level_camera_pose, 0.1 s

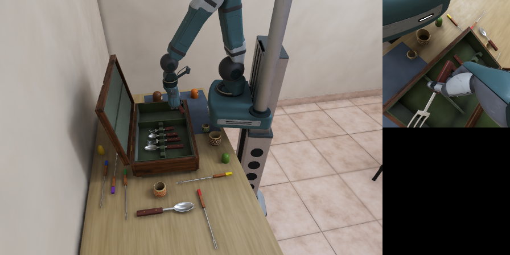R -82 675 1002, -12 80 59, 14 60 -79, 0, tips 52 36 121, 20 45 118, 5 40 64. Base. Camera 842, 0 63 78, 100 0 0
R480669501488580559514560421000t500500500i500500500m500500500 B500500500

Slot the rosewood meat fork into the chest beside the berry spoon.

R478671484468580551542560432000t493507500i500495497
